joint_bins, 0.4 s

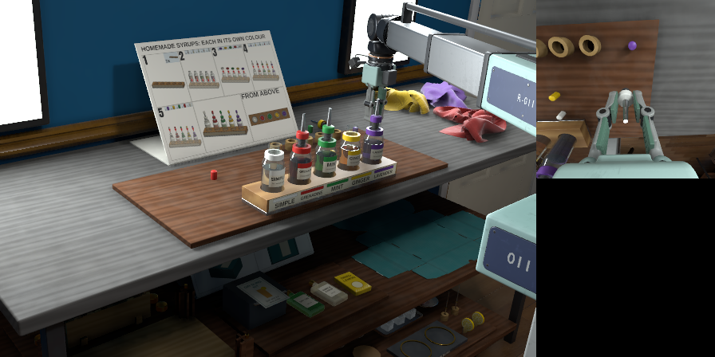R joints 119 88 218 218 0 -88 -27, -382 -784 92, 0 0 -100, -100 3 0, 24. Torso joints 655. Base. Camera 900 277 588, -60 -69 -39, -77 64 5

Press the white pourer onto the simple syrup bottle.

118 134 111 111 128 122 138 3 128 128 128 128
